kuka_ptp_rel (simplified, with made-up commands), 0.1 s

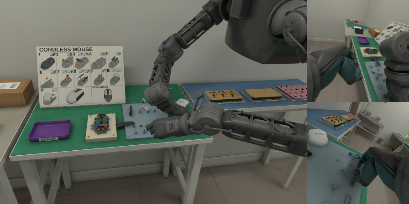R joints 48 4 -83 75 85 -100 -101, 299 46 20, -7 -14 -99, -100 7 6, 2, tips 18 33 107, 19 56 108, 7 44 68, -10 41 60. L joints -15 53 -16 124 50 -33 50, 421 171 113, 1 -70 -71, -100 -4 3, 5, tips 17 -33 106, 18 -61 108, 7 -43 74, -10 -40 66. Torso joints 423. Base. Camera 586 783 587, -19 -84 -50, -98 19 5

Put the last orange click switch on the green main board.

R: PTP_REL {A1 0.05, A2 0.06, A3 0.07, A4 0.21, A5 0.06, A6 -0.10, A7 0.15}
R: GRIP(0.0)
L: GRIP(5.3)
